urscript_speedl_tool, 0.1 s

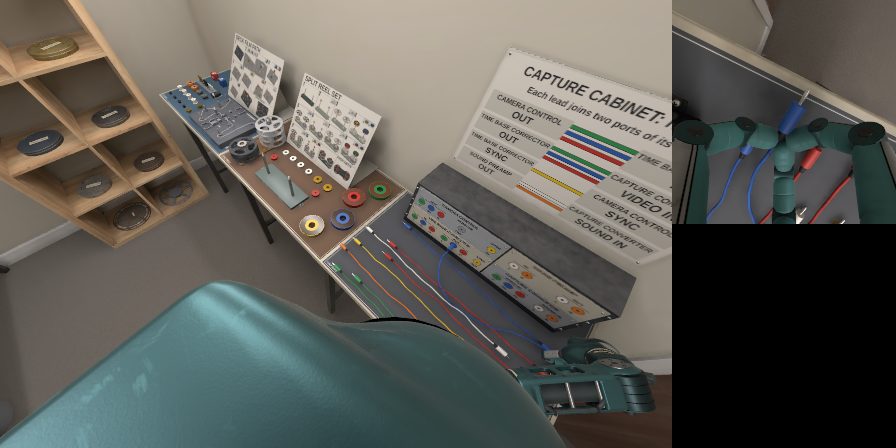R 584 731 37, 13 99 -1, -78 9 -62, 3, tips 0 -15 136, 10 6 135, -3 1 136. Base. Camera 1614, 0 84 55, 100 0 0

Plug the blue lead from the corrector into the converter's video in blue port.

speedl(in_tool([-0.082, 0.004, -0.096, 0.12, 0.76, -1.13]), a=5)
rq_move(255)
set_thumb([0.000, 0.000, 0.000])
set_index([0.000, 0.000, 0.000])
set_middle([0.000, 0.000, 0.000])
set_base([0.000, 0.000, 0.00])
